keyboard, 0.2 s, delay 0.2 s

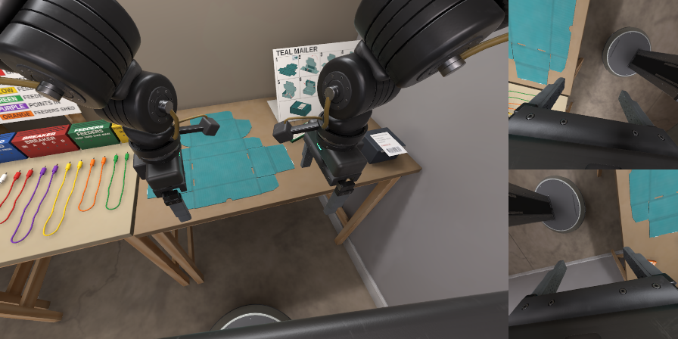R 126 339 244, -1 100 0, -23 0 97, 105. L -146 354 233, 0 100 1, 31 1 -95, 100. Base. Camera 611, 0 77 64, 100 0 0

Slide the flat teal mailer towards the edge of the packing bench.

R> a6 f22 w40 i1 e8 j3 x28 L> a21 f20 w30 i2 q6 l1 x22
